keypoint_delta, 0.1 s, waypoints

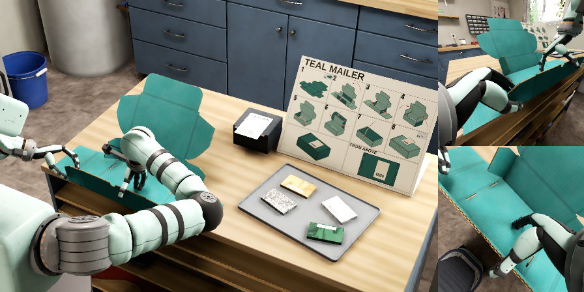R -273 1142 1251, -37 87 -32, 30 44 85, 81, tips 13 -17 100, 18 92 103, 4 91 102. L -454 1135 1336, 59 69 -42, -69 16 -71, 30, tips 13 -18 105, 17 -60 106, 4 -60 105. Base. Camera 1178, -1 62 79, 100 2 0

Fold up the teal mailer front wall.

R500505502500496496499500494t499500500i500499500m499504500 L499500500498501497504500504t500500500i500499500m500500500 B500500500
